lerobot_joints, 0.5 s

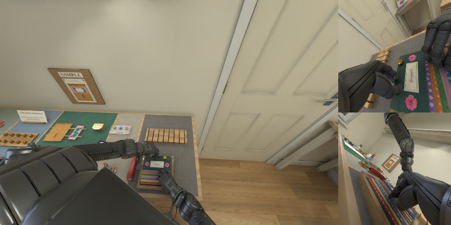R joints 11 9 -75 78 -24 7 37, 270 204 39, 17 63 -76, 20 73 65, 0, tips 8 35 102, 17 38 104, 3 42 107, -10 51 101, -23 40 92. L joints -23 60 -21 114 28 -30 22, 338 293 50, -1 -1 -100, -93 37 0, 14, tips 16 -30 103, 20 -56 105, 5 -57 105, -8 -33 54, -18 -33 48. Torso joints 868. Base. Head 33 46. Camera 120 44 739, 58 38 -72, 54 -84 0
{"right_j1.pos": 10.8, "right_j2.pos": 9.1, "right_j3.pos": -74.8, "right_j4.pos": 77.5, "right_j5.pos": -24.3, "right_j6.pos": 6.8, "right_j7.pos": 36.6, "right_grip.pos": 0, "right_thumb_x.pos": 8.4, "right_thumb_y.pos": 34.6, "right_thumb_z.pos": 101.6, "right_index_x.pos": 16.8, "right_index_y.pos": 38.4, "right_index_z.pos": 104.1, "right_middle_x.pos": 3.2, "right_middle_y.pos": 41.7, "right_middle_z.pos": 106.5, "right_ring_x.pos": -10.1, "right_ring_y.pos": 51.4, "right_ring_z.pos": 101.5, "right_little_x.pos": -23.4, "right_little_y.pos": 39.8, "right_little_z.pos": 91.6, "left_j1.pos": -23.3, "left_j2.pos": 60.0, "left_j3.pos": -21.0, "left_j4.pos": 113.5, "left_j5.pos": 28.2, "left_j6.pos": -29.5, "left_j7.pos": 21.8, "left_grip.pos": 17, "left_thumb_x.pos": 16.4, "left_thumb_y.pos": -30.2, "left_thumb_z.pos": 102.8, "left_index_x.pos": 19.8, "left_index_y.pos": -56.4, "left_index_z.pos": 105.5, "left_middle_x.pos": 5.5, "left_middle_y.pos": -56.5, "left_middle_z.pos": 105.2, "left_ring_x.pos": -8.0, "left_ring_y.pos": -33.3, "left_ring_z.pos": 53.5, "left_little_x.pos": -17.6, "left_little_y.pos": -32.7, "left_little_z.pos": 48.1, "t1.pos": 868.1, "forward.pos": 0.0, "left.pos": 0.0, "turn_left.pos": 0.0, "pan.pos": 32.8, "tilt.pos": 46.0}

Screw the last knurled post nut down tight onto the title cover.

{"right_j1.pos": 10.9, "right_j2.pos": 8.7, "right_j3.pos": -74.8, "right_j4.pos": 76.8, "right_j5.pos": -24.3, "right_j6.pos": 6.9, "right_j7.pos": 36.7, "right_grip.pos": 0, "right_thumb_x.pos": 7.8, "right_thumb_y.pos": 32.3, "right_thumb_z.pos": 102.2, "right_index_x.pos": 16.6, "right_index_y.pos": 37.2, "right_index_z.pos": 103.1, "right_middle_x.pos": 3.6, "right_middle_y.pos": 37.7, "right_middle_z.pos": 104.6, "right_ring_x.pos": -10.1, "right_ring_y.pos": 50.6, "right_ring_z.pos": 101.4, "right_little_x.pos": -23.3, "right_little_y.pos": 40.2, "right_little_z.pos": 91.6, "left_j1.pos": -30.1, "left_j2.pos": 31.9, "left_j3.pos": -4.8, "left_j4.pos": 119.0, "left_j5.pos": -0.6, "left_j6.pos": -54.4, "left_j7.pos": 44.3, "left_grip.pos": 12, "left_thumb_x.pos": 12.3, "left_thumb_y.pos": -24.1, "left_thumb_z.pos": 104.6, "left_index_x.pos": 19.8, "left_index_y.pos": -52.5, "left_index_z.pos": 105.5, "left_middle_x.pos": 5.5, "left_middle_y.pos": -53.8, "left_middle_z.pos": 105.3, "left_ring_x.pos": -8.0, "left_ring_y.pos": -34.3, "left_ring_z.pos": 54.6, "left_little_x.pos": -17.8, "left_little_y.pos": -32.6, "left_little_z.pos": 50.8, "t1.pos": 867.9, "forward.pos": -0.2, "left.pos": 0.2, "turn_left.pos": 0.0, "pan.pos": 32.8, "tilt.pos": 46.0}
